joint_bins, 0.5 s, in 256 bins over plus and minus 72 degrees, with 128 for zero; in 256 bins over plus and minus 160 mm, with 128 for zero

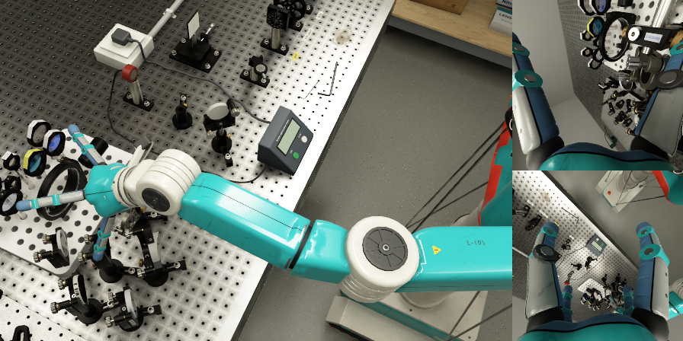R joints 139 20 -92 36 136 -115 -39, 419 -5 505, 0 0 -100, 0 100 0, 126, tips 0 -73 123, 72 0 123, 0 72 123, -72 0 123. L joints 84 53 -72 36 -101 42 -123, 765 498 262, 78 15 -60, -32 -73 -60, 126, tips 0 105 99, 102 0 102, 0 -104 100, -104 0 100. Torso joints 518. Camera 385 696 963, 18 -46 -87, -90 -43 4

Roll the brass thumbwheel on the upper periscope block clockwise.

128 128 128 128 128 128 128 255 128 128 128 128 128 128 128 128 128 128 128 128 130 130 126 135 125 130 135 255 128 128 128 128 128 128 128 128 128 128 128 128 128
